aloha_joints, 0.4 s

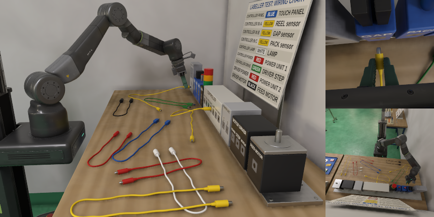R joints -41 57 52 -15 57 49, 672 391 922, 32 -1 -95, -1 -100 0, 13. Torso joints 432. Base. Camera 455 -1025 1242, 6 95 -30, 100 -7 -1
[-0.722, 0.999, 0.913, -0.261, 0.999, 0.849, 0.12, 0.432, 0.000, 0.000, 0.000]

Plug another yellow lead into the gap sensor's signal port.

[-0.711, 1.020, 0.874, -0.256, 1.013, 0.833, 0.00, 0.432, 0.000, 0.000, 0.000]
